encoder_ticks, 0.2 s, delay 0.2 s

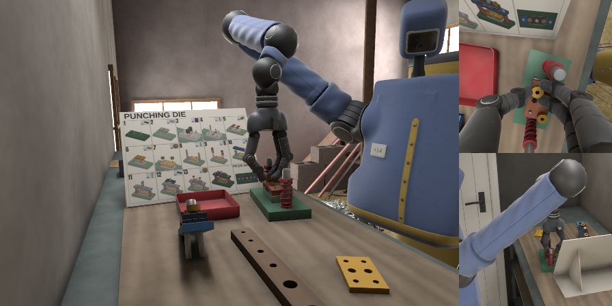R joints 138 28 -114 127 -65 33 13, 565 -67 93, 0 0 -100, -99 11 0, 9, tips 0 -16 176, 15 16 177, -15 15 177. Torso joints 456. Camera 1019 637 281, -43 -89 -15, -90 44 -3
3613,2367,750,3489,1309,2423,2200,9,0,-16,176,15,16,177,-15,15,177,456

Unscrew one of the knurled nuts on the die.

3614,2368,749,3487,1309,2426,2155,0,0,-14,175,15,14,177,-15,13,177,456
